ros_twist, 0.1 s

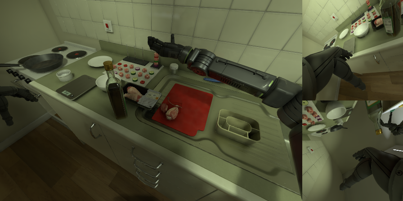R 671 -31 324, 86 32 39, -26 95 -19, 81, tips 13 -10 103, 18 89 104, 3 90 105, -11 90 102, -24 88 86. L 385 419 198, 0 0 -100, -100 0 0, 81, tips 13 10 103, 18 -89 104, 3 -90 105, -11 -90 102, -24 -88 86. Base. Head 1 44. Camera 135 3 489, 72 1 -70, 2 -100 0

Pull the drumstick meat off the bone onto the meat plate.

right_twist: {linear: {x: -0.013, y: -0.010, z: -0.197}, angular: {x: 0.94, y: 2.32, z: -0.05}}
right_gripper: {position: 0.081}
right_thumb: {thumb_x: 0.000, thumb_y: 0.000, thumb_z: 0.000}
right_index: {index_x: 0.000, index_y: 0.000, index_z: 0.000}
right_middle: {middle_x: 0.000, middle_y: 0.000, middle_z: 0.000}
right_ring: {ring_x: 0.000, ring_y: 0.000, ring_z: 0.000}
right_little: {little_x: 0.000, little_y: 0.000, little_z: 0.000}
left_twist: {linear: {x: 0.000, y: 0.000, z: 0.000}, angular: {x: 0.00, y: 0.00, z: 0.00}}
left_gripper: {position: 0.081}
left_thumb: {thumb_x: 0.000, thumb_y: 0.000, thumb_z: 0.000}
left_index: {index_x: 0.000, index_y: 0.000, index_z: 0.000}
left_middle: {middle_x: 0.000, middle_y: 0.000, middle_z: 0.000}
left_ring: {ring_x: 0.000, ring_y: 0.000, ring_z: 0.000}
left_little: {little_x: 0.000, little_y: 0.000, little_z: 0.000}
cmd_vel: {linear: {x: 0.000, y: 0.000}, angular: {z: 0.00}}
head: {pan: 0.00, tilt: 0.00}
